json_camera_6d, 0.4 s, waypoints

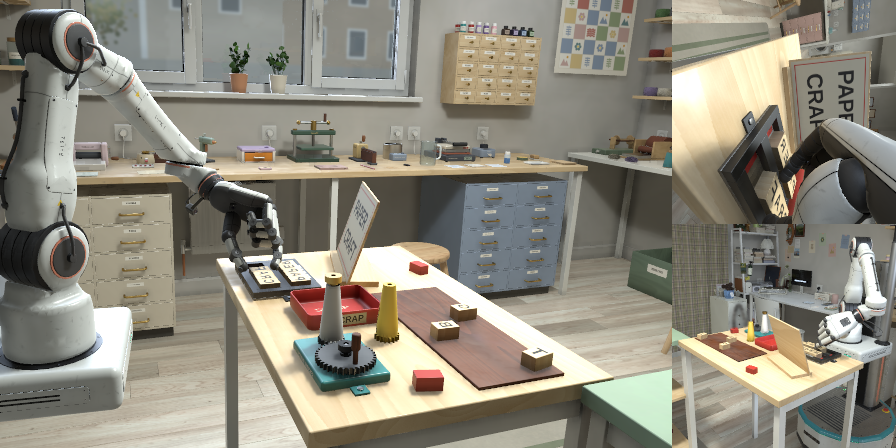R -170 85 1269, 21 85 -48, 94 -5 33, 27, tips 21 33 176, 22 101 178, 9 61 99, -14 59 87, -30 56 79. Camera 435, 3 -97 -24
{"arm": {"position": [-0.170, 0.085, 1.269], "rotation": [-0.262, 0.521, 0.813, 0.942, -0.045, 0.333], "gripper": 0.027, "thumb": [0.021, 0.033, 0.176], "index": [0.022, 0.101, 0.178], "middle": [0.009, 0.061, 0.099], "ring": [-0.014, 0.059, 0.087], "little": [-0.030, 0.056, 0.079]}}

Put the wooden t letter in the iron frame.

{"arm": {"position": [-0.148, 0.023, 1.240], "rotation": [-0.255, 0.523, 0.813, 0.943, -0.053, 0.330], "gripper": 0.034, "thumb": [0.021, 0.028, 0.176], "index": [0.022, 0.104, 0.177], "middle": [0.009, 0.062, 0.106], "ring": [-0.014, 0.059, 0.091], "little": [-0.029, 0.055, 0.083]}}
